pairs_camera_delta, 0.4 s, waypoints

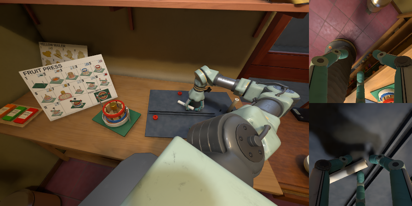R 244 26 747, 0 69 72, -13 72 -69, 42, tips 0 -29 147, 25 15 147, -25 14 147. L -533 260 256, -1 69 72, -86 -37 35, 60, tips 0 38 147, 33 -19 147, -33 -19 146. Base. Head -49 46. Camera 584, 0 -69 -72

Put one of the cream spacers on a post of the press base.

R: position x=+0 y=+0 z=+0 grip=-24 thumb thumb_x=+0 thumb_y=+11 thumb_z=-1 index index_x=-10 index_y=-6 index_z=-2 middle middle_x=+10 middle_y=-6 middle_z=-2 | L: position x=-1 y=+1 z=+0 grip=+1 thumb thumb_x=+0 thumb_y=+0 thumb_z=+0 index index_x=+0 index_y=+0 index_z=+0 middle middle_x=+0 middle_y=+0 middle_z=+0 | base forward=+0 left=+0 turn_left=+0.0 | head pan=+0.8 tilt=+0.0
